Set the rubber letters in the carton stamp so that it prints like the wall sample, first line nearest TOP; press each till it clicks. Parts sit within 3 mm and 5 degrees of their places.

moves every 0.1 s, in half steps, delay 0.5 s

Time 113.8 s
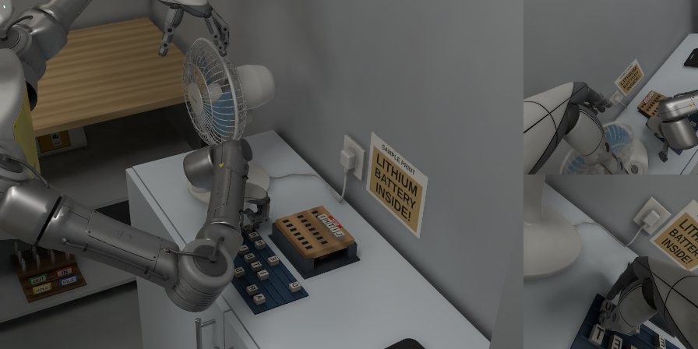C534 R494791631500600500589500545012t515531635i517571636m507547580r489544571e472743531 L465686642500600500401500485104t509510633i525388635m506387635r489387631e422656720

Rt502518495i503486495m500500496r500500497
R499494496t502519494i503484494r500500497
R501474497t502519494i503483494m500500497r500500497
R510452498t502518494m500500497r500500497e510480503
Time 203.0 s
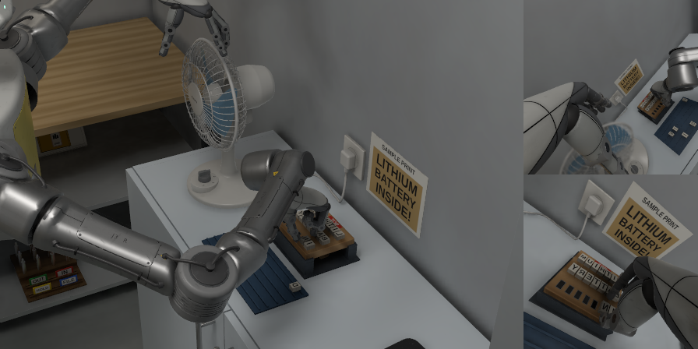C534 R524776605500600500591500542014t515530634i517572636m507549568r489547560e474729511 L465686642500600500401500485104t509510633i525388635m506387635r489387631e422656720

R497524497m500500502
R497524497m500500502
Rm500500502
Rm500500502
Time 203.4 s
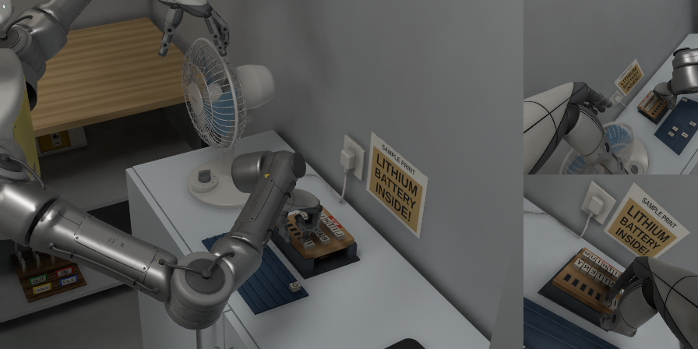C534 R520777604501600501591499542015t515530634i516573636m507548574r489543569e473731508 L465686641500600500401500485104t509510633i525388635m506387635r489387631e422655720

Rm500500502
R494520496m500500502
R484504491m500500502
R469490486
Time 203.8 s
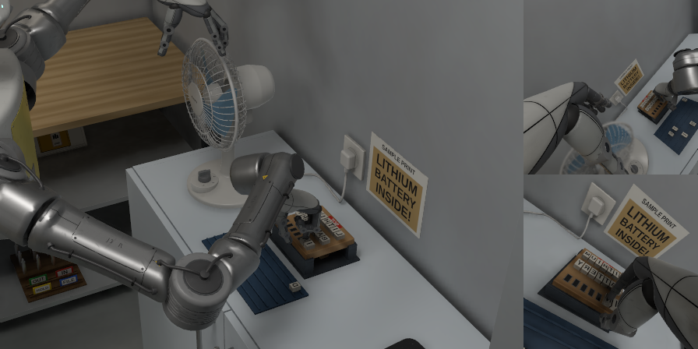C534 R521777604502600502591497542014t515529634i516572635m507547577r489544571e473731508 L465686641500600500401500485104t509510633i525388635m506387635r489387631e422656720

R443490479497498503500i501497500
R419494473499496503500
R409510468e479516461
R411524469499496503500m499500501r500500501e476524464
R424534473e476526471
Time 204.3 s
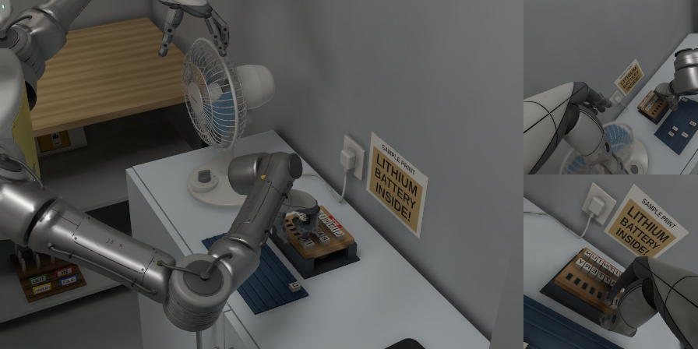C534 R519777603501600501591498542015t515529634i516575636m507547579r489544571e473731507 L465686642500600500401500485104t509510633i525388635m506387635r489387631e422656720

R434540478498498501500m500500501e476528475
R452538486
R471530492501498502500
R485518495
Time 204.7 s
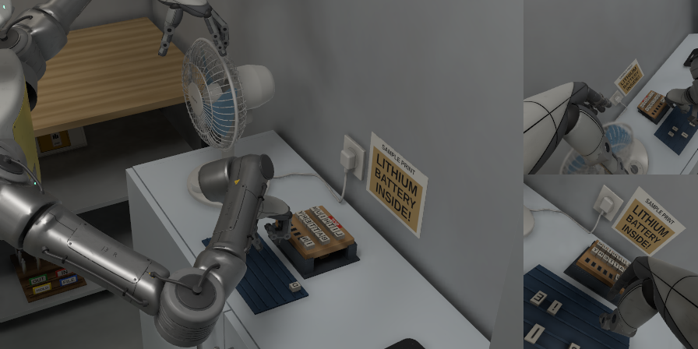C534 R500778597501600501590499544014t515529634i517572636m507547579r489544571e468734498 L465685641500600500401500485104t509510633i525388635m506387635r489387631e422656720

hold
hold
hold
R500508500
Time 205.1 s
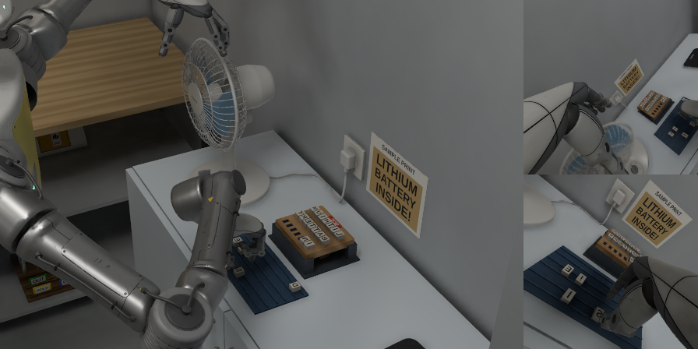C534 R490786593500600501589500545014t515529634i517572636m507547580r489544571e464739494 L465686641500600500401500485104t509510633i525388635m506387635r489387631e422656720

R497518499499500498500
R497520499
R498514501
hold
hold
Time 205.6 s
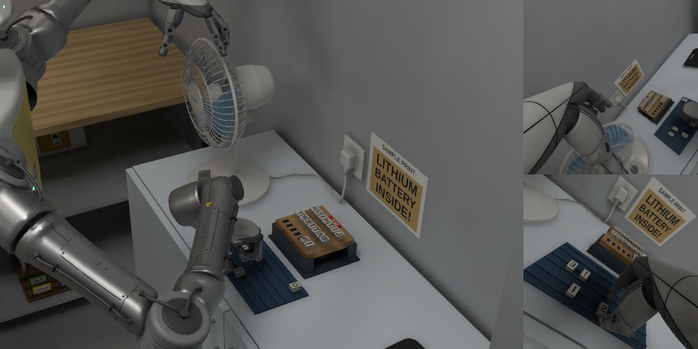C534 R489787593500600501589500545014t515529634i517572636m507547580r489544571e463739493 L465686641500600500401500485104t509510633i525388635m506387635r489387631e422656720

hold
Rt500502501i500495500
Rt501503501i500493500
Rt501504500i500493499
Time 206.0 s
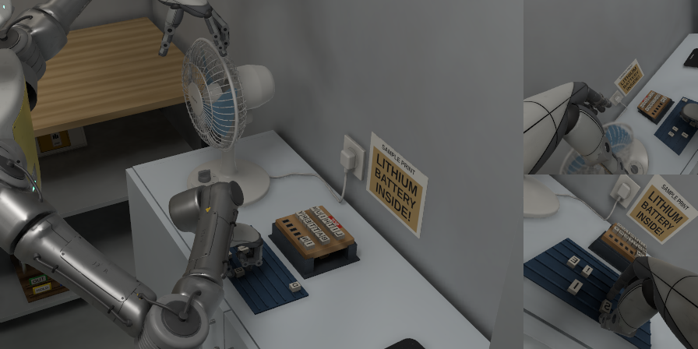C534 R489791593500600500589500545014t515529634i517572636m507547580r489544571e462741493 L465686641500600500401500485104t509510633i525388635m506387635r489387631e422656720

Rt501505500i501493500
Rt500502499i500497499
Rt500508498i501491497m500500499r500500499
R497500499t501514496i502486495m500500496r500500497
Rt502518495i503483494
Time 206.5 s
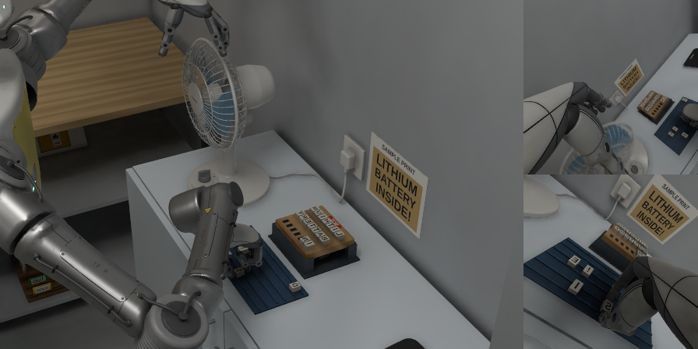C534 R489791593500600500589500545011t515531634i517568636m507547580r489544571e462741493 L465686641500600500401500485104t509510633i525388635m506387635r489387631e422656720

R500488500t502518495m500500496r500500497
R508468503t502518495i503483494m500500497r500500497
R523450510t502517495m500500497r500500497
R542444520t502517495m500500497r500500497
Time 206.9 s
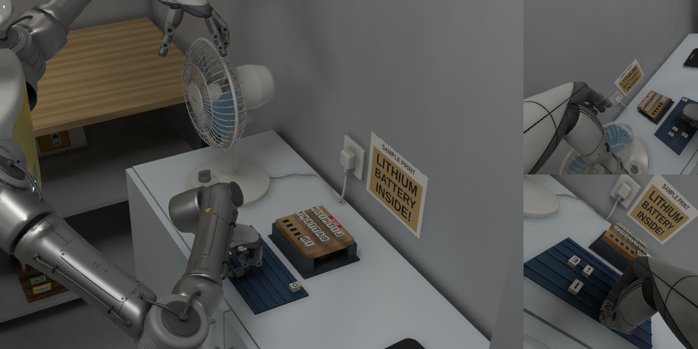C534 R489791593500600500589500545007t516532634i517564635m507547580r489544571e462741493 L465686641500600500401500485104t509510633i525388635m506387635r489387631e422656720

R558448529498500501500t501517495m500500497r500501497e529474538
R567456535t501517495m500500497r500501497
R571466535t501517495m500500497r500501497
R573472534t501517495m500500497
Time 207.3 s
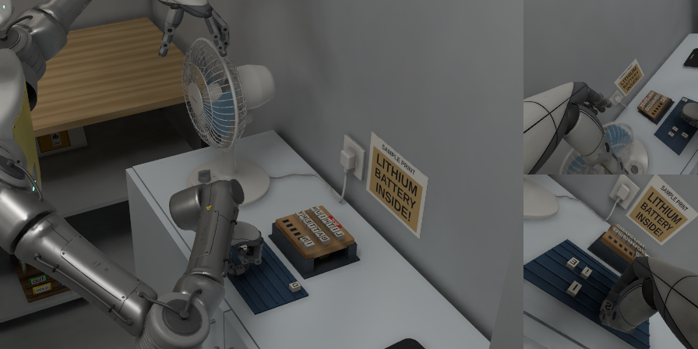C534 R490789593500600500589500545006t516534634i517564636m507547575r489544567e463739494 L465686641500600500401500485104t509510633i525388635m506387635r489387631e422656720

R572480533t501517495m500501498r500501498
R568490532t501517495m500501498e515496546
R556500528t501517495r499502499
R539510517t501517495
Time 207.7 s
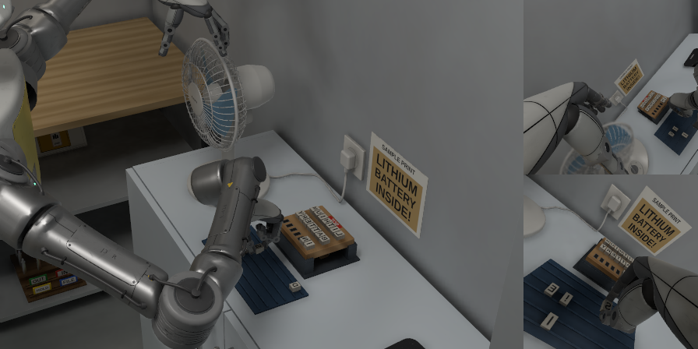C534 R504777600499600499589501545006t516534634i518564636m507547571r489545563e471732503 L465686641500600500401500485104t509510633i525388635m506387635r489387631e422655720

R520512507t501518495
R505506502t502518494
Rt502518494
Rt502517494
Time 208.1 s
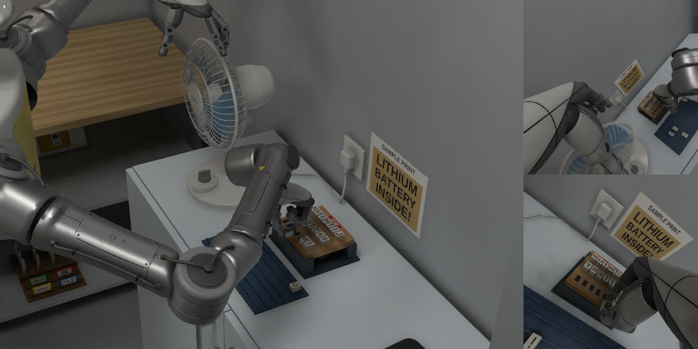C534 R519774608499600499589501545006t516534634i518564636m507548568r489546560e475729513 L465686641500600500401500485104t509510633i525388635m506387635r489387631e422655720

Rt502517495
R499502498502502499500t502517495
R499510498502504499500t502517495
R499514498500504500500t502517495
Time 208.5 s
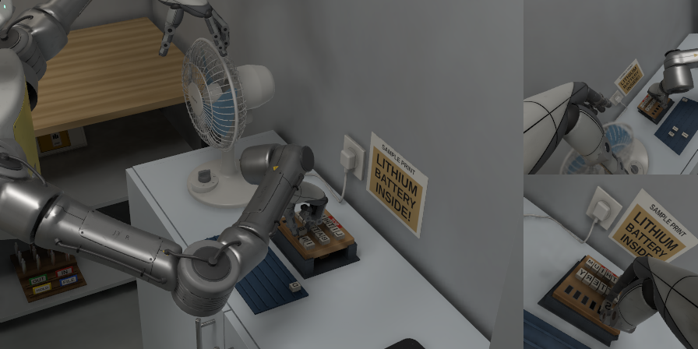C534 R523776610499600499589501545006t516534634i517564636m507548568r488547560e475729514 L465686641500600500401500485104t509510633i525388635m506387635r489387631e422655720

R498512501t502517495
R497508499t502517495
R497506499t502517495
Rt502517495
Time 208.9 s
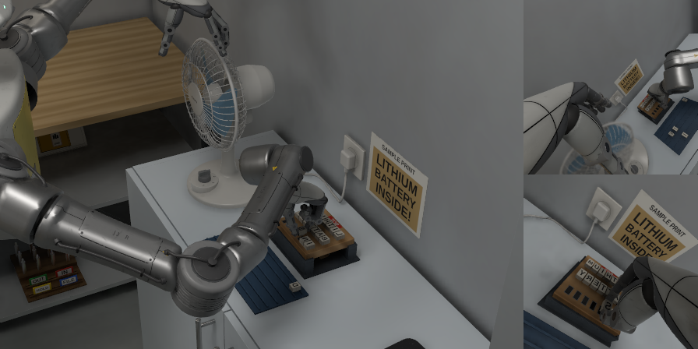C534 R523776610500600500589500545007t516534634i517564636m507548568r488547560e475730514 L465686642500600500401500485104t509510633i525388635m506387635r489387631e422655720

Rt502517495
R499502498t502518495
Rt502517495
Rt502518495
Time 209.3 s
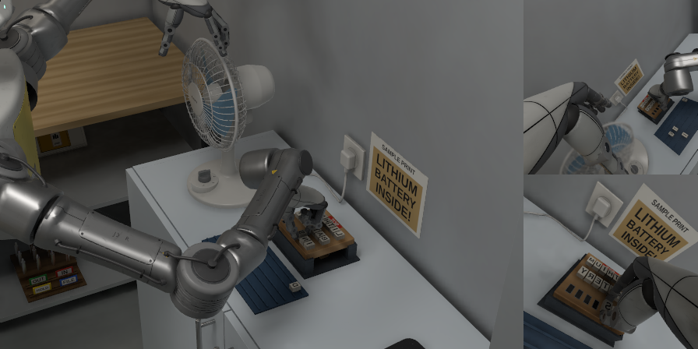C534 R524779610500600500590500543007t516534634i517564636m507548568r488547560e475731515 L465686642500600500401500485104t509510633i525388635m506387635r489387631e422655720

Rt502518495
Rt502513496i502487496
Rt500505499i500496499
Rt500499500i500501500
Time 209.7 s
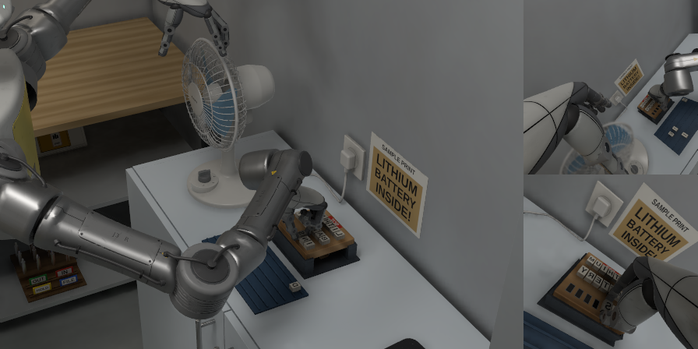C534 R523779610500600500590500543007t516533634i518564636m507548568r488547560e475731515 L465686641500600500401500485104t509510633i525388635m506387635r489387631e422655720

hold
Ri500501500
Rt500500499i500501500
Rt500498500i500504500
Rt499495500i499509500m500499503r500498503
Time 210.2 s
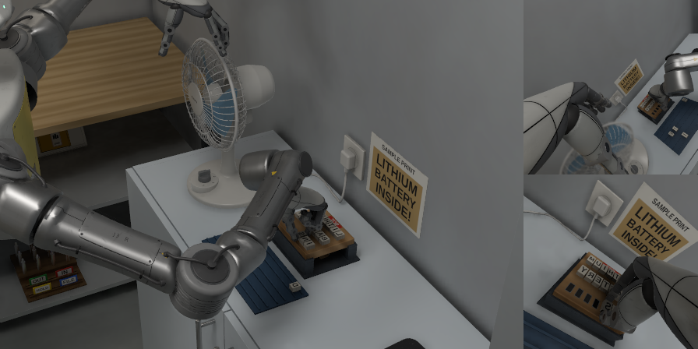C534 R524780610500600500590500543007t516533634i518564636m507548568r488547560e474731515 L465686641500600500401500485104t509510633i525388635m506387635r489387631e422655720

Ri498510500m500499505r500499505
Rt500499500i498509500m500497506r501499506
R500496500t500502500i498509501m500500507r501499506
R500486500i498509501r500499505
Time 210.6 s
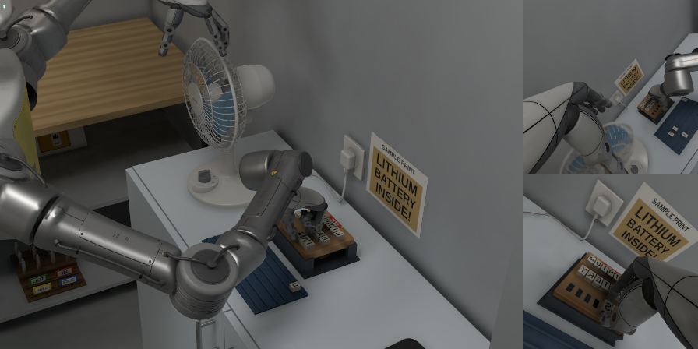C534 R524780610500600500590500543011t515530634i518566635m507548568r488547560e474731515 L465686641500600500401500485104t509510633i525388635m506387635r489387631e422655720

R499476498i498510501m499501504r500498504
R492478495
R481482490i499505501m500500502
R474494488i500496501m500500502
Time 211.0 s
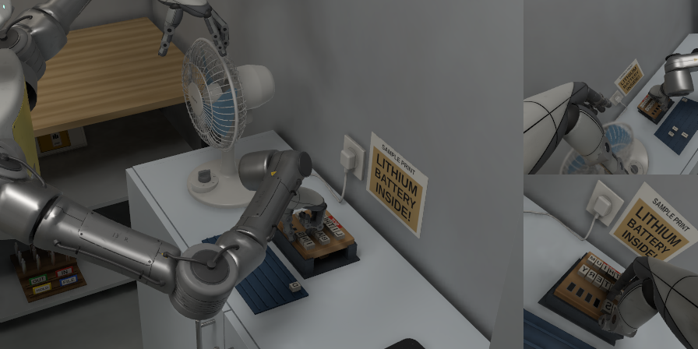C534 R523780610500600500590500543014t515527634i517569634m507546575r489545567e474731515 L465686641500600500401500485104t509510633i525388635m506387635r489387631e422655720

R474502488i501494500
R485510493
R495514498
R496518500i500498500
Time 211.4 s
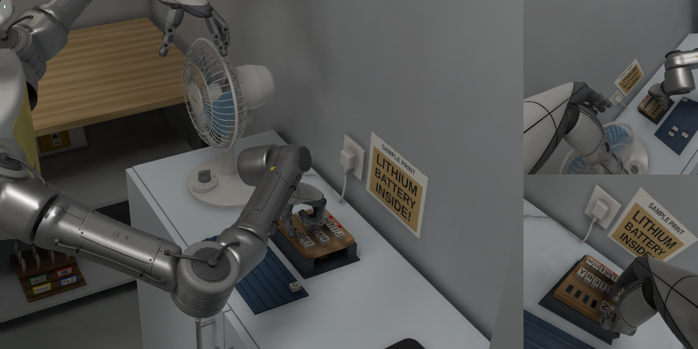C534 R522776609500600500590500543018t515529635i515578635m507547578r489543571e475730514 L465686642500600500401500485104t509510633i525388635m506387635r489387631e422655720

R496524500i500498500
hold
R497522497i501497500
hold
